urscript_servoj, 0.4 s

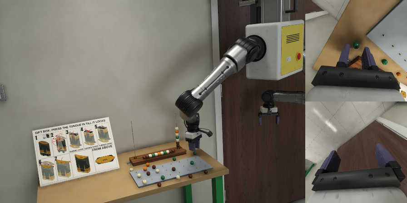R joints -41 4 -5 130 0 -89 58, 140 -220 850, 0 0 -100, 78 62 0, 94. L joints 30 53 -78 102 45 -63 63, 344 290 807, 0 0 -100, -10 100 0, 34. Torso joints 503. Base. Camera -705 1537 1503, 72 -65 -24, -69 -72 -9
servoj([-0.7200, 0.0675, -0.0879, 2.2776, -0.0039, -1.5527, 1.0104]) # right
rq_move(0) # right
servoj([0.5257, 0.9170, -1.3695, 1.7819, 0.7803, -1.1046, 1.0945]) # left
rq_move(163) # left
set_torso([0.503])
set_base([0.000, 0.000, 0.0000])

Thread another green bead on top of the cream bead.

servoj([0.4977, 0.8706, -1.3753, 1.6819, 0.7626, -1.0471, 1.0675]) # left
rq_move(212) # left
set_base([0.000, 0.000, -0.0002])
